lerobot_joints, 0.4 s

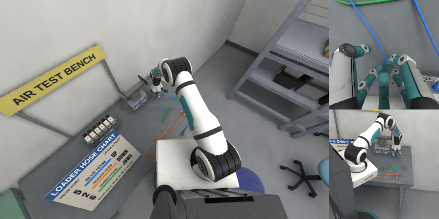R joints -20 68 71 2 38 -73, 666 231 895, 3 4 -100, -3 100 4, 45, tips 0 -60 146, 22 -7 147, 7 9 150, 12 -17 93, -9 -4 148. Torso joints 869. Base. Camera 10 186 1797, 48 -2 -88, -4 -100 0
{"j1.pos": -20.2, "j2.pos": 68.3, "j3.pos": 71.2, "j4.pos": 2.4, "j5.pos": 37.8, "j6.pos": -73.3, "grip.pos": 28, "thumb_x.pos": 0.0, "thumb_y.pos": -59.7, "thumb_z.pos": 146.4, "index_x.pos": 21.7, "index_y.pos": -6.9, "index_z.pos": 146.7, "middle_x.pos": 7.5, "middle_y.pos": 8.5, "middle_z.pos": 149.9, "ring_x.pos": 12.0, "ring_y.pos": -16.6, "ring_z.pos": 93.4, "little_x.pos": -9.1, "little_y.pos": -3.5, "little_z.pos": 148.4, "t1.pos": 868.7, "forward.pos": 0.0, "left.pos": 0.0, "turn_left.pos": 0.0}

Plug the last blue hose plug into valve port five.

{"j1.pos": -26.9, "j2.pos": 58.3, "j3.pos": 89.8, "j4.pos": 5.1, "j5.pos": 27.5, "j6.pos": -67.6, "grip.pos": 19, "thumb_x.pos": 0.0, "thumb_y.pos": -59.7, "thumb_z.pos": 146.4, "index_x.pos": 21.6, "index_y.pos": -6.9, "index_z.pos": 147.1, "middle_x.pos": 3.3, "middle_y.pos": 3.9, "middle_z.pos": 146.5, "ring_x.pos": 12.2, "ring_y.pos": -17.0, "ring_z.pos": 94.0, "little_x.pos": -4.3, "little_y.pos": -0.5, "little_z.pos": 145.6, "t1.pos": 868.7, "forward.pos": -0.1, "left.pos": 0.1, "turn_left.pos": 0.0}
